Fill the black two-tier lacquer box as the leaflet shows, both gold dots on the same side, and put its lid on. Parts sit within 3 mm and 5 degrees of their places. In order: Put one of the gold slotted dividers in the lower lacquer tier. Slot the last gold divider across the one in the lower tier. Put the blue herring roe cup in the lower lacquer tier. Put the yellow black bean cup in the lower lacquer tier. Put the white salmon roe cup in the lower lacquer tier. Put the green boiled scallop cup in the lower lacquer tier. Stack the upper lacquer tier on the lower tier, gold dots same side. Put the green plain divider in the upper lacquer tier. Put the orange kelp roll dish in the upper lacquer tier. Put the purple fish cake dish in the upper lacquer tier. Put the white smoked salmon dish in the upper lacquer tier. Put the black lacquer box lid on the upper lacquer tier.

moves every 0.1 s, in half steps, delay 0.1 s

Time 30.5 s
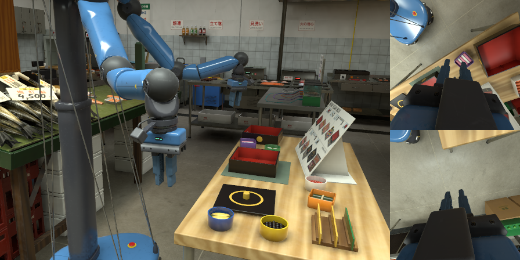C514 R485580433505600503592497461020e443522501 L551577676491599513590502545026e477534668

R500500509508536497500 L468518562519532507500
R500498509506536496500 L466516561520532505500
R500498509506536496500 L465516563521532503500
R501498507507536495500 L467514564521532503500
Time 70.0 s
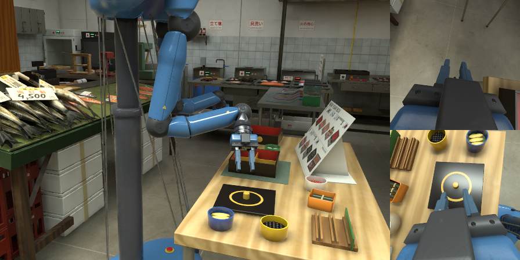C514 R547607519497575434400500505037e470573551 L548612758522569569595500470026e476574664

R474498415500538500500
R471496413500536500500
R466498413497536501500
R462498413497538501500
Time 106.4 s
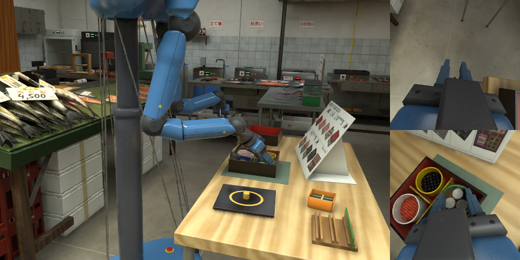C514 R580617582563571533546500411050e465571547 L548612758522569569595500470026e476574664

hold
hold
hold
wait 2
R500482500 L508494488
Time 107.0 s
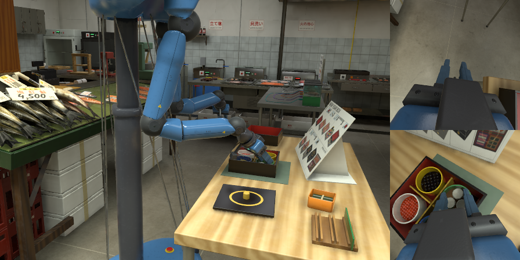C514 R579617582563571533546500411040e464571547 L548612758522569569595500470026e476574664

R502462496500502500500 L519490474500502500500
R508448479500508500500 L530486457
R515442459500514500480 L540480444500502500500
R525450430500524500500 L551476431499504502500
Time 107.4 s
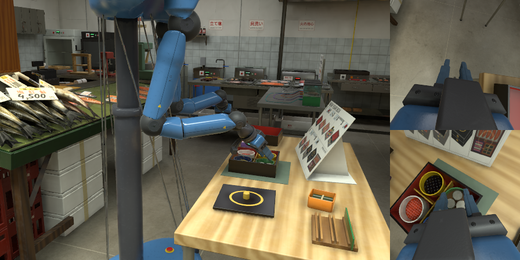C514 R580609578564571530542500409040e464571548 L553610751523569568595500469026e476575663

R531466406500534500500 L554476424497504501500
R537480396499538497500 L558474421498504499500
R538488392499538497500 L557476423500506500500
R537492391498538499500 L558478421
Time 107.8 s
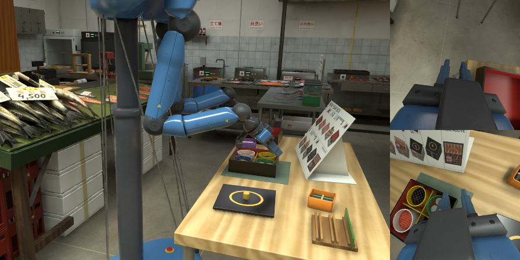C514 R587602558570570514519500402020e468572553 L565604734524570567594500466026e479574662

R534494392498538499500 L557484423497504501500
R534496392498538499500 L551498431497504501500
R533496394498538499500 L542508445498504499500
R531496404500534500500 L525520466
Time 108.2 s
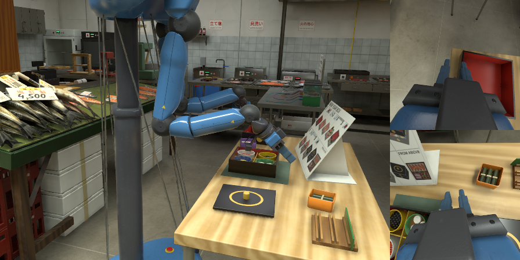C514 R595601535571570494491500400020e477574555 L576602718526570566593500463026e485573661

R526496417500530500500 L509524486
R519496438498522499500 L502516496
R511498459498516499500
R505498480
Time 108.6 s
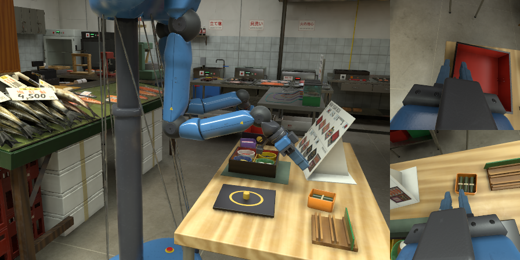C514 R600600519569570480472500404020e485575554 L579606715527571566593500463026e485573661

hold
R500500500
hold
R500500500
hold
L500502500
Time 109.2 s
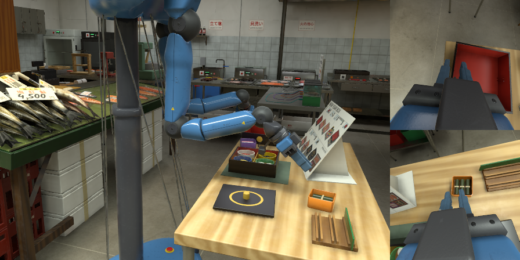C514 R600600517568570478470500405020e485575554 L579606715527571565593500462026e485573661

L500514500
L500528500501500503500
L498538499
L500542500
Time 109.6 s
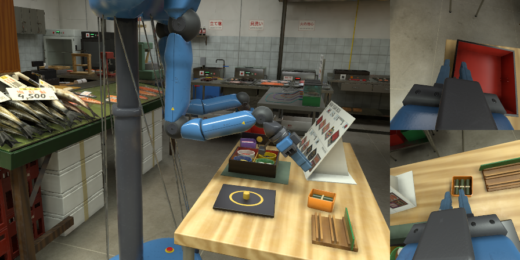C514 R600600517569569478470500405020e485575554 L579612715526571566593501462026e485573661

L498536499
L500524500
L500514500
hold
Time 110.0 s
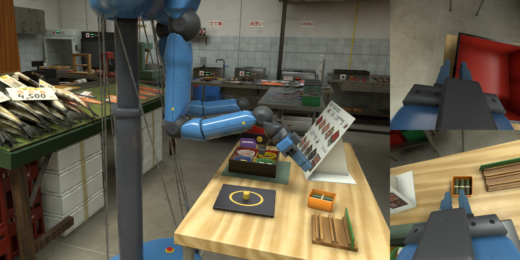C514 R600600517569569478470500405020e485575554 L579618715526571566593501462026e485573661

hold
L498498499500500500473
hold
L500500500
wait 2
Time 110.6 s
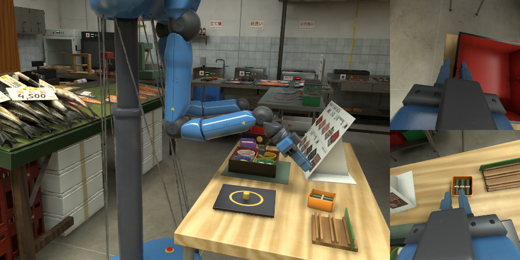C514 R600600517569569478470500405020e485575554 L578618715526571566593501462014e485573661

hold
hold
hold
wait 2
L500484500500500500500
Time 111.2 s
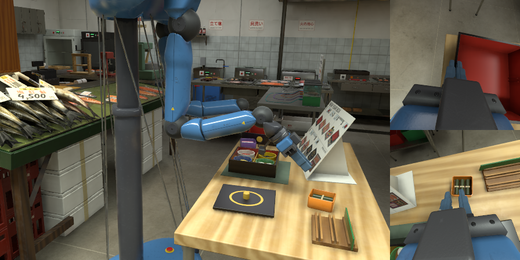C514 R600600517569569478470500405020e485575554 L578617715526571566593501462006e485573661

L500466496500502500500
L504442482499508497500
L502430463499516497500
L502434441501526498500
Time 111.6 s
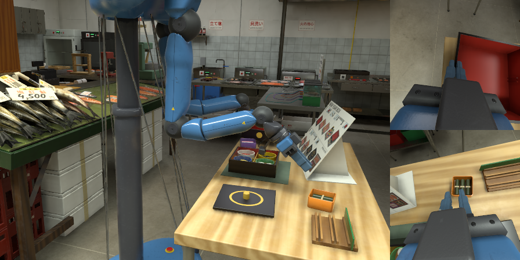C514 R600600517568570478470500405020e485575554 L579607711530571563590501456006e483574660

L503450424501532498500
L504466418499536497500
L505478416499538497500
L503484415499538497500
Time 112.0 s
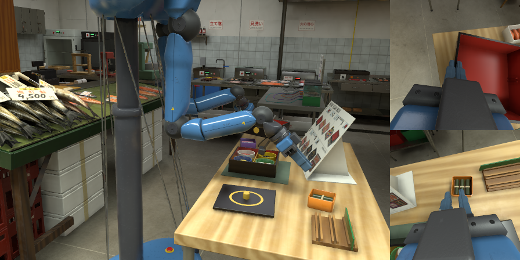C514 R600600517568569478470500405020e485575554 L579599694546571553575501434006e474575658

L503488415499536497500
L504488413499536497500
L502488412499538497500
L502490412499538497500
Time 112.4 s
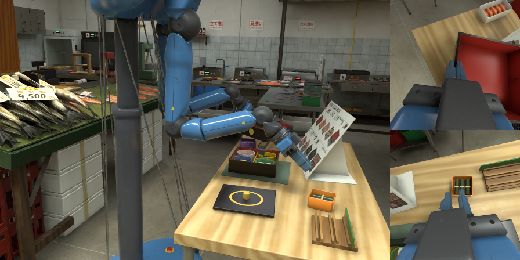C514 R600600517568569478470500405020e485575554 L580597675559571538553501415006e468575657

L502490412498538499500
L500490411498538499500
L499490413496536498500
L499488413496536498500
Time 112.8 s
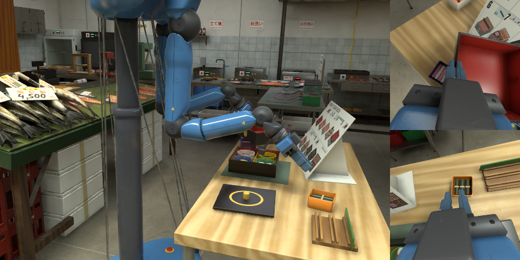C514 R600600517568569478470500405020e485575554 L580595656567571520527501404006e464575658

L500488411498538499500
L498490411498538499500
L498490411496538498500
L498492412496538498500
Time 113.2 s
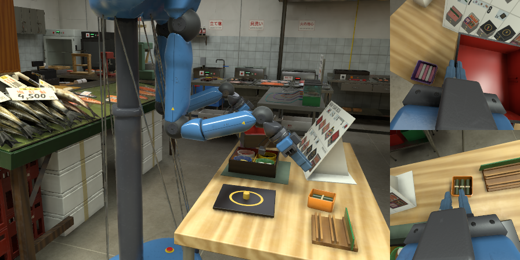C514 R600600517568569478470500405020e485575554 L580593637570571500499501400006e465575658

L498498412498538499500
L499506420498534499500
L497514432496528500500
L497524456497518501500
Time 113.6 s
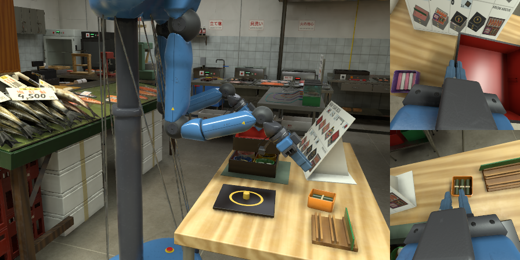C514 R600600517568570478470500405020e485575554 L579595620568571482473501404006e467575658

L499526479498510499500
L499516493
hold
hold
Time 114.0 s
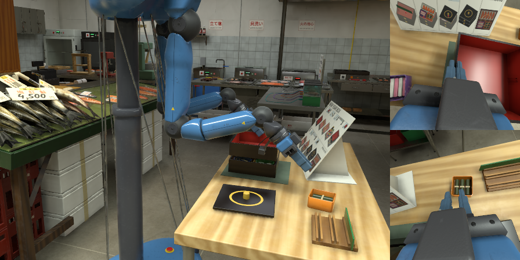C514 R600600517569569478470500405020e485575554 L579598617568571479469502405006e467575658

L498498499497500501500
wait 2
L498504499496500500500
L499510497493500501500
L498514499
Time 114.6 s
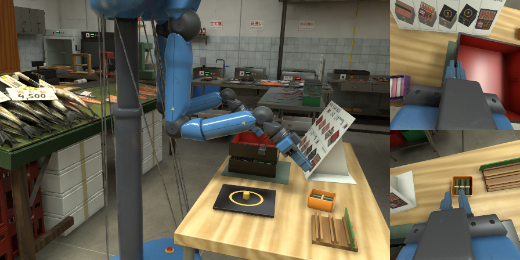C514 R600600517568569478470500405020e485575554 L579600617567570477469499405006e466575658

L500516500
L500514500
L498512499
L498508499
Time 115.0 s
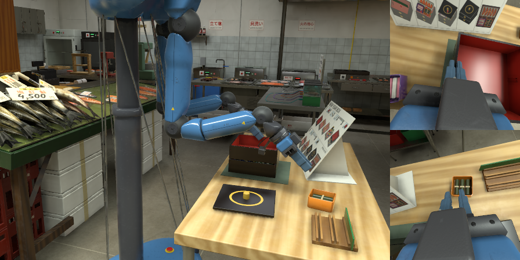C514 R600600517568570478470500405020e485575554 L579603617567570477469499405006e466575658

L498506499
hold
hold
hold
L500498500
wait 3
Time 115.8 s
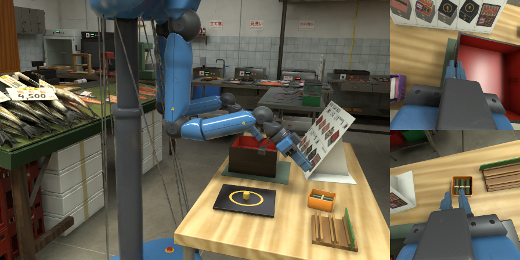C514 R600600517569569478470500405020e485575554 L579604617567570477469499405006e466575658

hold
hold
hold
hold
L498500499500500500516
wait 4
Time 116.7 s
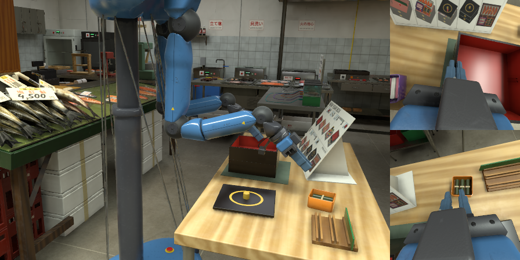C514 R600600517569569478470500405020e485575554 L579604616567570477469499405014e466575658

hold
hold
hold
R503498495500506500500 L500482500
R503498488500512500500 L500466504
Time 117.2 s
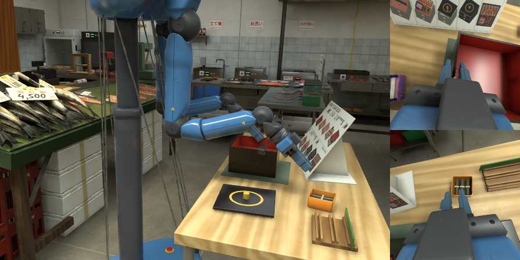C514 R600600517568569477468500405020e486575554 L579603616567570477469499405022e466575658

R504498482500520500500 L504452524500496500500
R505498476499526502500 L507448550500494500520
R507498472501532503500 L511458579500492500500
R508498470502536501500 L516476601500490500500
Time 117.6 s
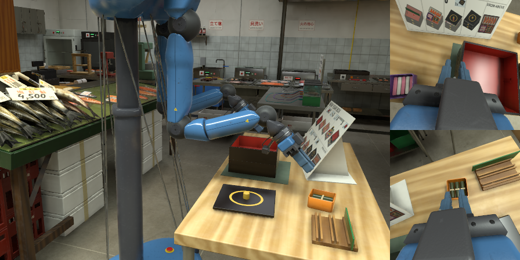C514 R602600511562570465451500413020e490575552 L580593627568570480473499404030e466575658

R508496470500536500500 L516488610501490498500
R507496468499536502500 L516494610501490498500
R507496468501536503500 L516496610501488498500
R506496469502536501500 L517498608500488500500
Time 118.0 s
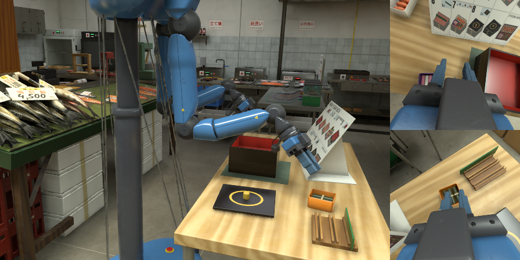C514 R603599504549571450429500430020e498575550 L584591651570570485480499402042e467575657

R506496469502536501500 L516500610502490501500
R506496469501536503500 L516498610503490499500
R505496471502536501500 L516498610503488499500
R505496471502536501500 L517498608500488500500
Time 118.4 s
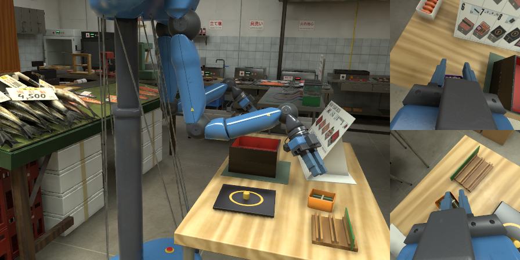C514 R604598498533572439412500452020e508573549 L588590675571570491488500401042e473575659

R505496471502536501500 L512500599500490500500
R507496472502536501500 L510500585503490499500
R505498471502534501500 L508498562503492499500
R505496471500534500500 L506498543
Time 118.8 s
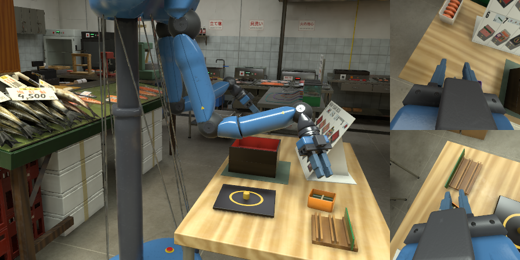C514 R606598491515573433403500478020e520570546 L590590694572569496494500400042e479574663

R504496473500536500500 L503500521500498500500
R503498475502536501500
R502498477502532501500
R503496479502526501500
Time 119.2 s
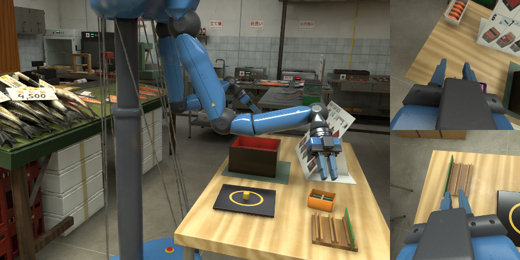C514 R607597486497573432400500504020e531565543 L591590697572569496495500400042e481574664

R502496486502520501500
R502498492500514500500
hold
hold
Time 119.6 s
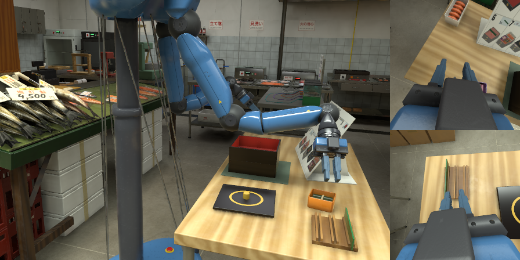C514 R607597483490573433401500515020e536563541 L591590696572569496495500400042e481574664

hold
B501496500
B504484499
R502502496 B506470499
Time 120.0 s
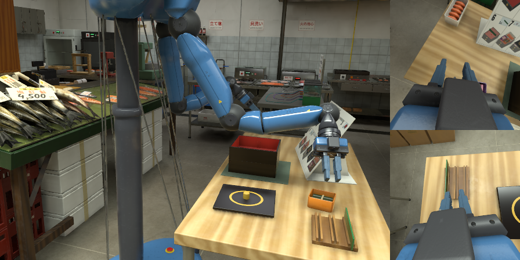C514 R608596482490573433401500515020e537563539 L591591695572569496495500400042e482574661

B508462499
B507467499
B504480499
hold
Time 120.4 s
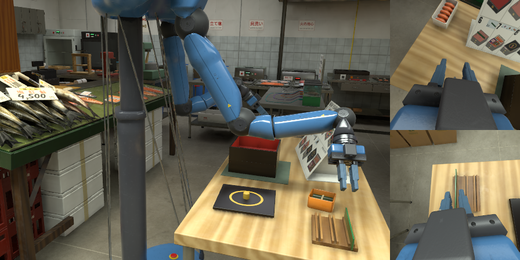C514 R614599465489574434401499515020e542563526 L599590678572570497494501400042e488574648

hold
hold
hold
hold
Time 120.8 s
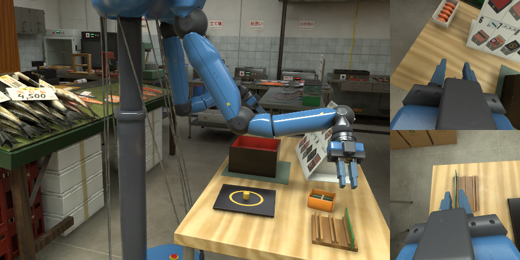C514 R613596470490573432401500515020e542563527 L596591683572569496495499400042e487574649

hold
hold
hold
hold
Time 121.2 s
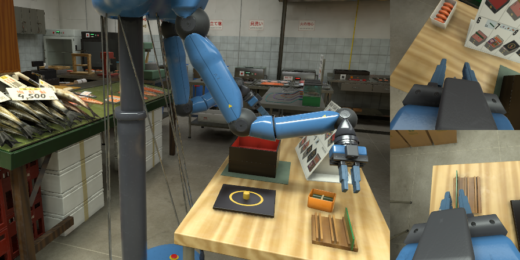C514 R614598467489574433401499515020e542563526 L598590680572569496494500400042e488574648

R497496505
R500510496500506500500
R504524487502514501500
R506536483503520499500
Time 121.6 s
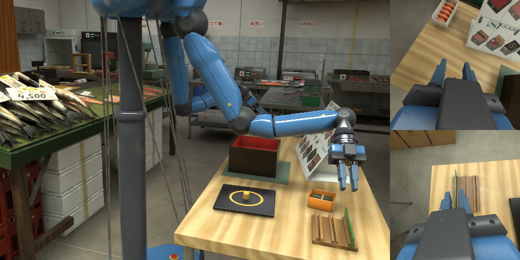C514 R613599467486574434402499520020e544561525 L597590681572569496494500400042e487574649

R502544486501522498500
R500542491501514498500
R499532497501506498500
R499518502
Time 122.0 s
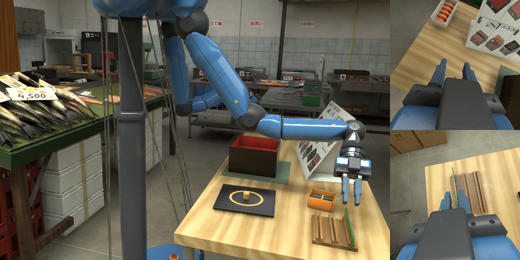C514 R614608465479574436405500531020e549558523 L598590681572569496494500400042e487574649

R499506502500500500500
R500500500
hold
hold
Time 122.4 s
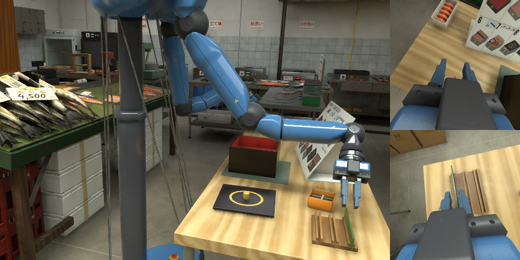C514 R614609465479574436405500531020e549558523 L598590681572569496494500400042e487574649

hold
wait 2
R499500497
hold
hold
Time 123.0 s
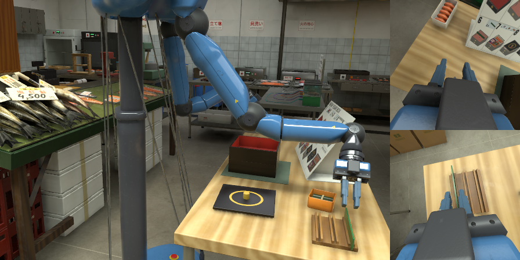C514 R614609465479574436405500531020e549558523 L598590681572569496494500400042e487574649

R500498500
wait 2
R500512500
R503526499
R503536499
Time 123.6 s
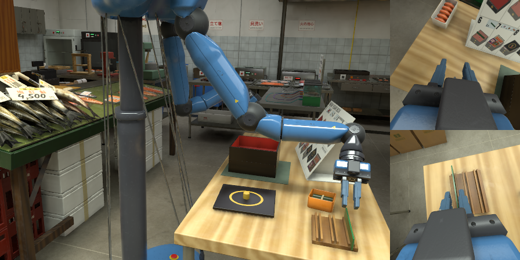C514 R614611465479574436405500531020e550557523 L597590681572569496494500400042e487574649

R500540500
R500534500
R500522500
hold
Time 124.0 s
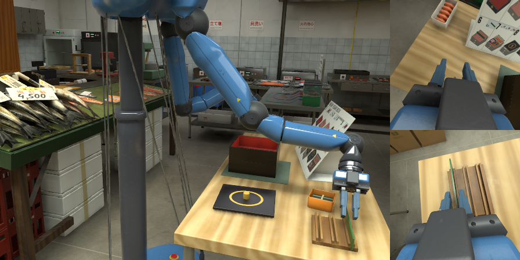C514 R614619464479574436405500531020e552556522 L598590681572569496494500400042e487574649

R500502500
R500500500500500500480
hold
hold
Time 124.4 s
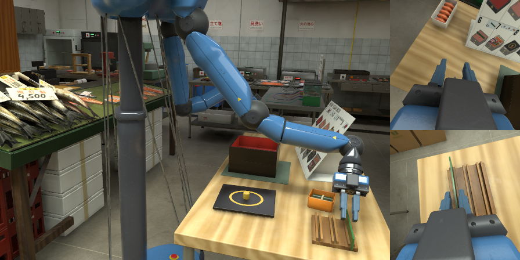C514 R614619464479574436405500531020e552556522 L598590681572569496494500400042e487574649

hold
hold
hold
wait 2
R500484500
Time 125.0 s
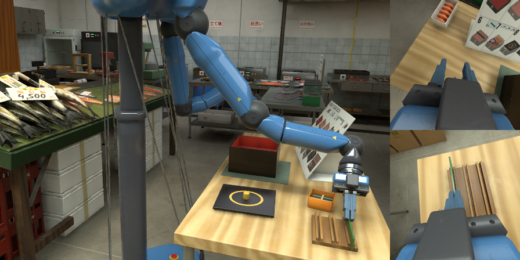C514 R614619464479574436405500531002e552556522 L598590681572569496494500400042e487574649

R499464502
R497440505500496500500
R496426513500490500500
R490426531500478500500
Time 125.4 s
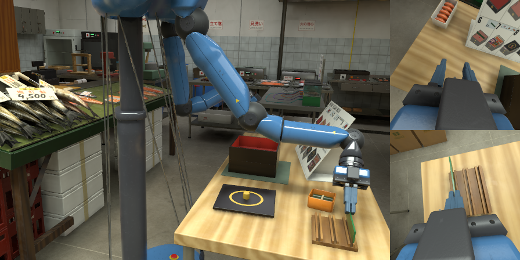C514 R614610465481574436404500528002e547559524 L598590681572569496494500400042e487574649

R484436543500468500500
R480456550499464502500
R482474551497464501500
R484486552497462501500
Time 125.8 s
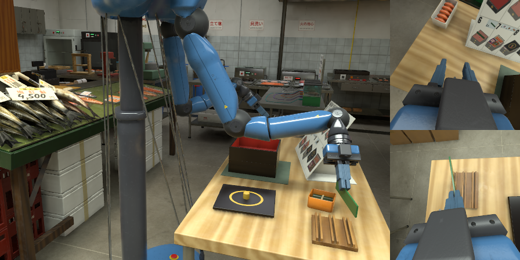C514 R611598475497574433400500505002e533567530 L597590681572569496494500400042e487574649

R486492553500462500500
R483494554502462501500
R483494554500462500500
R483494554500462500500
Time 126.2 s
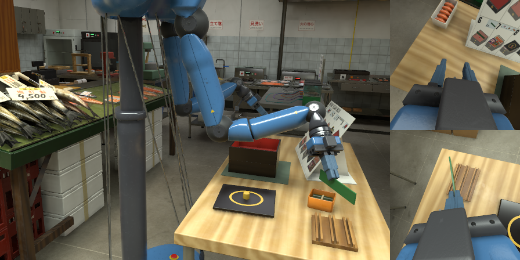C514 R607596487516574435403500476002e519572535 L598590681572569496494500400042e487574649

R483494554500464500500
R483494554500464500500
R485494555500462500500
R482494556500462500500
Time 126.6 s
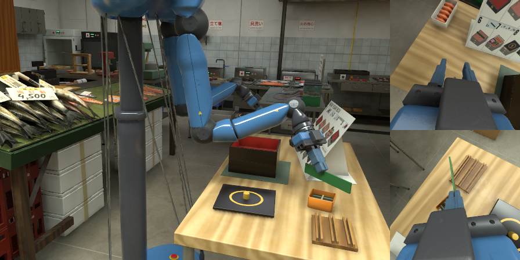C514 R604594499534574442414500449002e506575537 L598590681572569496494500400042e487574649

R482494556500462500500
R482494556500462500500
R481492558500462500500
R481492558500462500500
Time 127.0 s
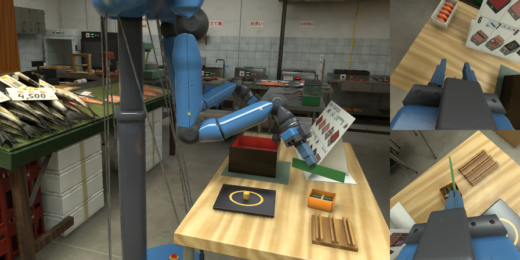C514 R600593512549574454432500427002e494575537 L598590681572569496494500400042e487574649

R483494558500462500500
R481494558502462501500
R480494557502464501500
R481494558501464498500
